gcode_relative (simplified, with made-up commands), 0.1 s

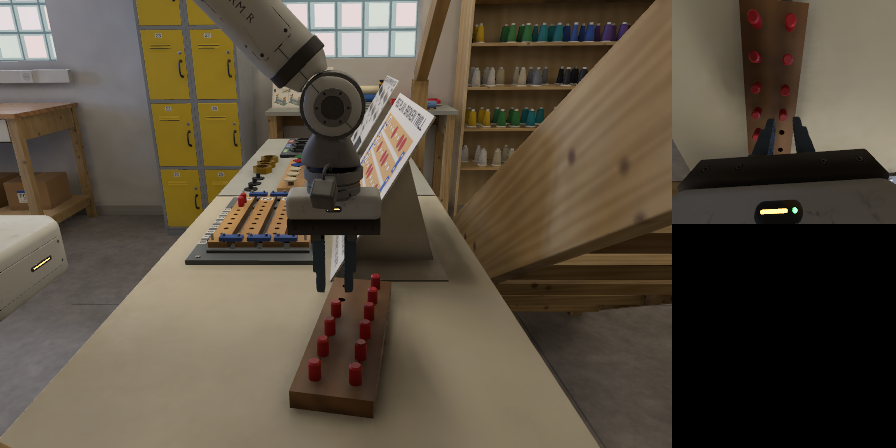R 623 15 73, 0 1 -100, -100 0 0, 25. Camera 636 -512 348, -2 94 -35, 100 2 -1

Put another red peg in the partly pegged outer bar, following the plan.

G91 G1 X-0.1 Y-0.1 Z-0.8
